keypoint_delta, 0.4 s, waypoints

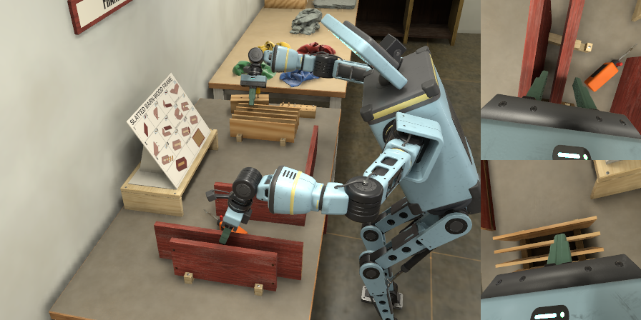R 17 951 1918, -13 82 -55, -98 0 22, 0. L -77 966 1077, -33 94 9, 24 0 97, 50. Base. Camera 1117, -2 55 84, 100 3 0

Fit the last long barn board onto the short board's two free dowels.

R500500500504501499495501501 L500546500500500501500500501
